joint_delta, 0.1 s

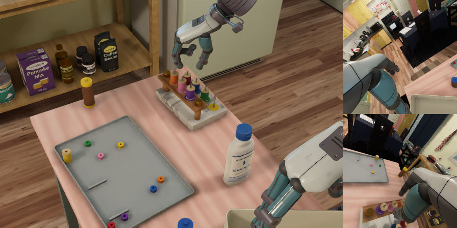R joints 55 104 -53 134 49 -63 81, 478 -519 1082, 2 -2 -100, 86 -52 2, 21, tips 21 29 153, 22 88 155, 8 54 93. L joints 105 46 -63 112 66 -98 58, 686 158 1330, 0 0 -100, -100 0 0, 119, tips 22 14 152, 30 -130 154, 6 -130 154. Torso joints 532. Base. Camera 1052 411 1886, -35 -64 -68, -88 47 2

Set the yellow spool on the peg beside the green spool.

R491416533437494470449501t500500500i500499500m500501500 L500501501502501500500500 B500500500
